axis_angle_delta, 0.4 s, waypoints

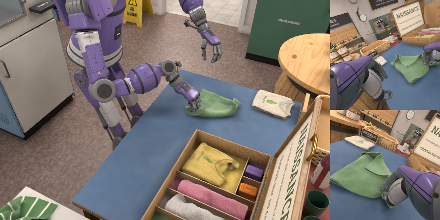R 444 -32 816, 12 13 -98, 98 -19 9, 0, tips 14 45 120, 23 57 125, 4 56 123, -12 52 121. L 419 211 926, 10 -28 -96, -95 27 -18, 35, tips 15 -22 124, 21 -72 125, 4 -72 125, -12 -73 121. Base. Camera 787 -1004 1699, -33 67 -66, 89 45 0

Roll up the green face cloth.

right position: 0.3 -0.1 -0.2; rotation: 0.21 0.95 -0.21 0.2; thumb: 0.6 3.2 -1.9; index: -0.3 -2.4 -1.1; middle: 0.0 -1.2 -0.4; ring: 0.0 0.0 0.1
left position: 0.0 0.0 0.0; gripper: 3.5; thumb: 0.0 0.0 0.0; index: 0.0 0.0 0.0; middle: 0.0 0.0 0.0; ring: 0.0 0.0 0.0
base: 0.0 0.0 0.0
